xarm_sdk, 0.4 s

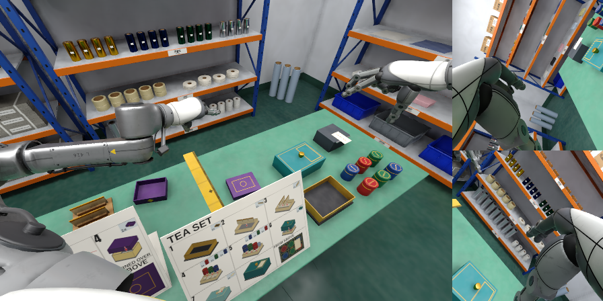R 643 -181 443, 33 13 -94, 45 85 28, 104, tips 9 -10 133, 26 112 135, 6 113 135, -10 44 72. L 586 266 324, 64 3 -77, -57 69 -44, 73, tips 9 10 133, 17 -111 135, 6 -47 80, -11 -43 72. Base. Head 19 46. Camera 131 27 709, 66 23 -72, 33 -95 0
right.set_servo_cartesian([643.2, -181.3, 443.2, 163.6, 12.8, 148.2])
right.set_gripper_position(850)
right.move_thumb(8.7, -10.1, 133.0)
right.move_index(25.9, 112.3, 134.9)
right.move_middle(6.5, 112.8, 135.3)
right.move_ring(-10.5, 43.7, 71.7)
left.set_servo_cartesian([586.3, 265.7, 324.1, -150.0, 27.5, -125.9])
left.set_gripper_position(595)
left.move_thumb(8.7, 10.2, 133.0)
left.move_index(16.9, -110.6, 134.9)
left.move_middle(6.4, -46.7, 80.1)
left.move_ring(-10.8, -43.1, 71.7)
base.move(0.0, 0.0, 0.0)
head.move(19.0, 45.8)

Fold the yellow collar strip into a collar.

right.set_servo_cartesian([608.9, -159.4, 417.3, 169.0, 1.3, 149.6])
right.move_thumb(8.8, -9.9, 133.1)
right.move_middle(6.5, 112.7, 135.4)
left.set_servo_cartesian([586.4, 265.6, 324.2, -150.0, 27.6, -126.0])
left.set_gripper_position(597)
left.move_thumb(8.8, 9.9, 133.1)
left.move_index(16.8, -112.5, 134.8)
left.move_middle(6.4, -46.6, 79.9)
left.move_ring(-10.7, -43.0, 71.6)
head.move(18.9, 45.8)
